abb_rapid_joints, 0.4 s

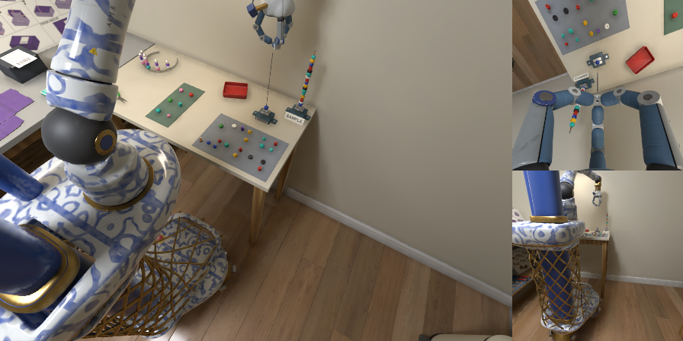R joints -9 42 -43 68 27 80 -70, 592 -140 1080, 1 0 -100, 77 64 0, 12, tips 0 -15 132, 12 7 132, -12 7 132. Torso joints 561. Base. Camera -61 -405 1479, 50 21 -84, 47 -88 6
MoveAbsJ [-9.0,41.6,-42.8,68.2,27.2,79.6,-70.4], vmax, fine, tool0;
g_MoveTo 12.2;
Set_thumb [0.0,-14.7,131.8];
Set_index [11.8,6.7,131.9];
Set_middle [-12.0,7.2,132.0];
Set_torso [561.2];
Set_base [0.0,0.0,0.0];

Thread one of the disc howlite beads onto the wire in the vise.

MoveAbsJ [-9.1,41.9,-42.4,69.7,27.4,77.8,-70.7], vmax, fine, tool0;
g_MoveTo 9.7;
Set_thumb [0.0,-13.8,131.0];
Set_index [11.0,6.4,131.1];
Set_middle [-10.2,6.2,131.0];
Set_base [-0.1,0.0,0.0];
